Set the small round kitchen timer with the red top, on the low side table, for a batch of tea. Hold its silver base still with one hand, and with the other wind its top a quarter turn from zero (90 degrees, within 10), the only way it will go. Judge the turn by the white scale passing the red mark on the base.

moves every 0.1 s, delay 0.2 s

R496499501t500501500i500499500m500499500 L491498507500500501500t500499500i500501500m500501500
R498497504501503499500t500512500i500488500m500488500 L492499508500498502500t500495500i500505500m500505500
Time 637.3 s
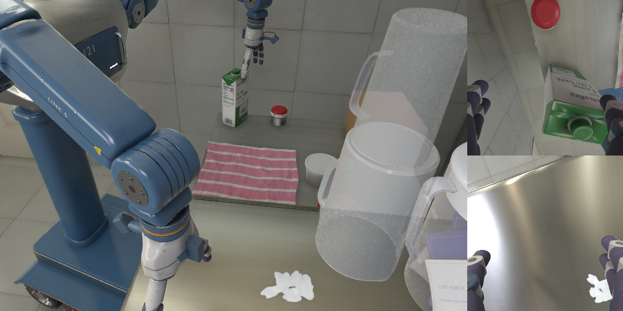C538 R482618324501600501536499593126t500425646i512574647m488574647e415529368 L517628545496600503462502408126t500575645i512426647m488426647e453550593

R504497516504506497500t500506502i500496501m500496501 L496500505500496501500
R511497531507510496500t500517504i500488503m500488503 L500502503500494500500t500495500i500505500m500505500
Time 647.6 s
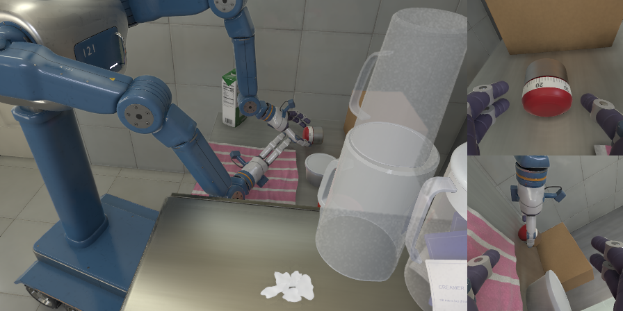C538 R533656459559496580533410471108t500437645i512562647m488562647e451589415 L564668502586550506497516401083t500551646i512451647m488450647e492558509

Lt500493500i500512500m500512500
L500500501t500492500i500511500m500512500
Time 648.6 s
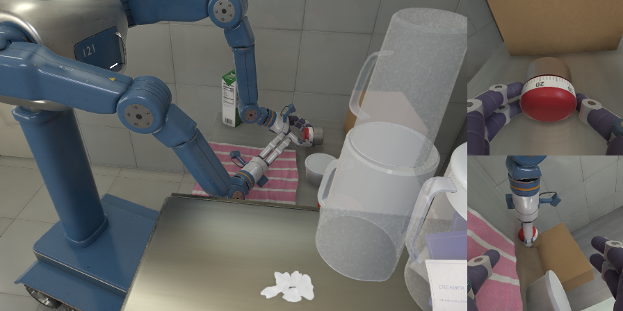C538 R533656459559496580533410471108t500437645i512562647m488562647e451589415 L566670502588546507500516401053t500540645i512468646m488470646e492563506

L493491497499500501500
L489485493496501503500
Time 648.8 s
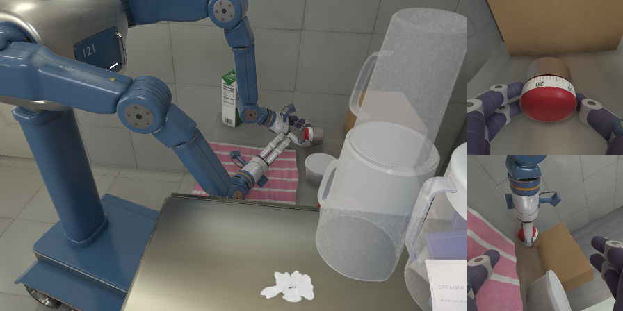C538 R533656459559496580533410471108t500437645i512562647m488562647e451589415 L566670502588546507500516401053t500539645i512468646m488470646e492563506

L484481489493502505500
L478478486490503507500
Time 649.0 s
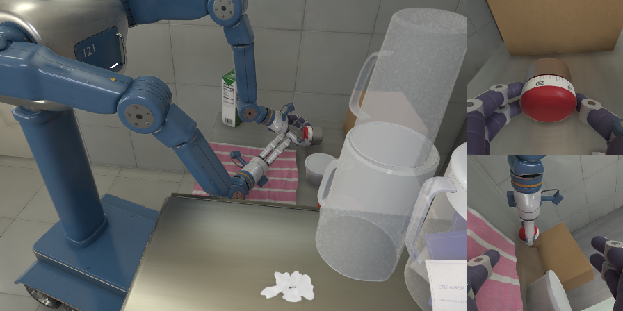C538 R533656459559496580533410471108t500437645i512562647m488562647e451589415 L564668501588547507499515401053t500539645i512468646m488470646e492561505

L475479484488504509500
L474481483487504510500
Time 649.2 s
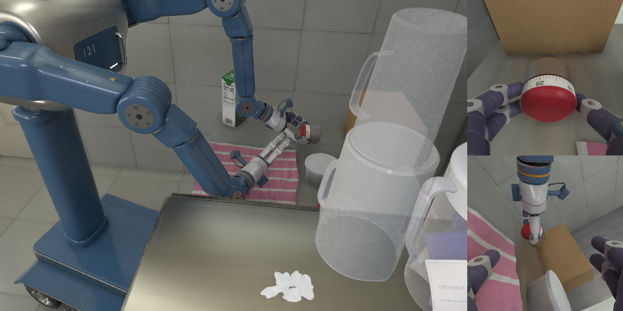C538 R533656459559496580533410471108t500437645i512562647m488562647e451589415 L561664498586551502497509400053t500539645i512468646m488470646e491556506

L474483483487504510500
L475485483488504510500
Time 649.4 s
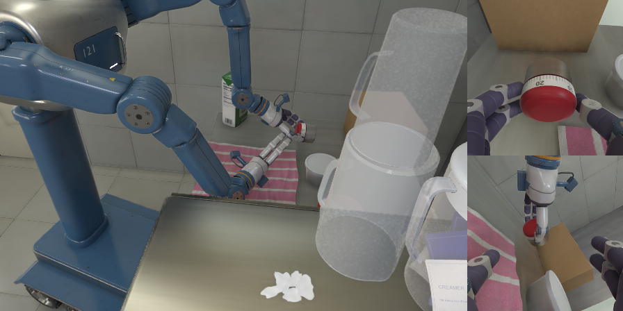C538 R533656459559496580533410471108t500437645i512562647m488562647e451589415 L557661495583555497495502400053t500539645i512468647m488470646e490549506

L474486482488504511500
L474488481488504512500
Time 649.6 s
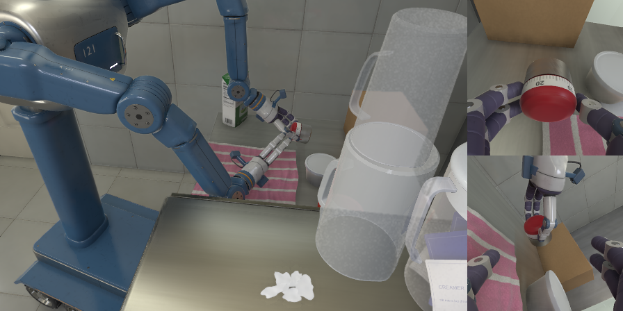C538 R533656459559496580533410471108t500437645i512562647m488562647e451589415 L552658491579560489492492401053t500539645i512468647m488470646e488543508

L474489481488504512500
L475490479488503512500
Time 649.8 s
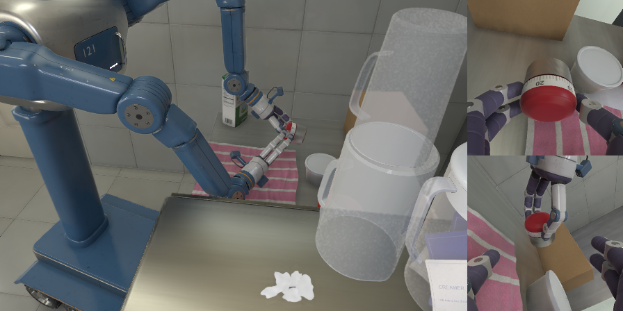C538 R533656459559496580533410471108t500437645i512562647m488562647e451589415 L545655486572566480490481402053t500539645i512468647m488470646e486537509

L475492477489503512500
L478495477491503510500
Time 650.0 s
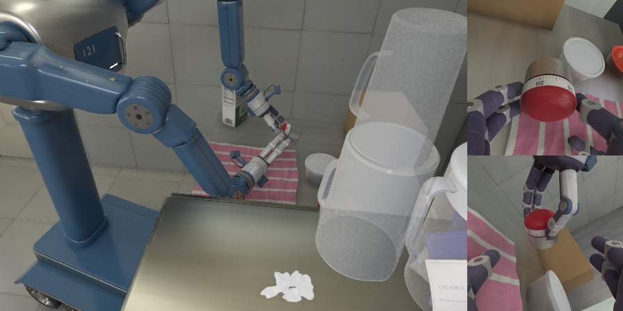C538 R533656459559496580533410471108t500437645i512562647m488562647e451589415 L540653481566570472490472405053t500539645i512468647m488470646e484533509

L483497481493502507500
L488499486496501504500
